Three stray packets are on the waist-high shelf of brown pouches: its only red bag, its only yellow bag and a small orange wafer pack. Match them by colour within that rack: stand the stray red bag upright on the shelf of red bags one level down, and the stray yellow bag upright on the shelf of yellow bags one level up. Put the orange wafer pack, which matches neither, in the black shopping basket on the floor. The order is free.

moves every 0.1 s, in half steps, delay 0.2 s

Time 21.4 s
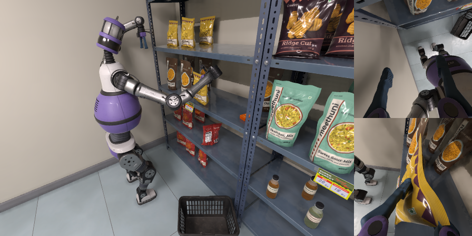C529 R531595554467551580592499539006e483601482 L415536660500600500554500416100e339506665

hold
R500500500
hold
hold
hold
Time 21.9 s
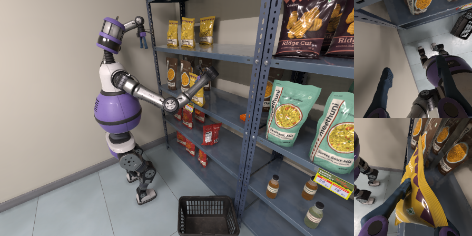C529 R525594550466550580592500539006e480603475 L415536660500600500553500416100e339506665

hold
hold
hold
hold
hold
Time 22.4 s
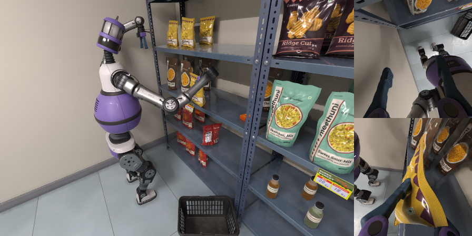C529 R525594550466550579592500540006e480603475 L415536660500600500553500416100e339506665

hold
hold
hold
hold
hold
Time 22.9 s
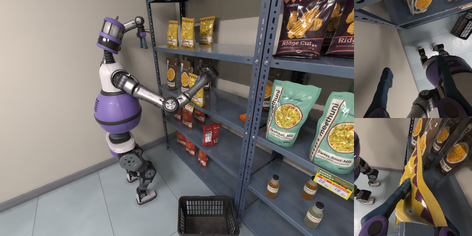C529 R525594550466550579592500540005e480603475 L415536660500600500553500416100e339506665

hold
hold
hold
hold
R489476495503500501500
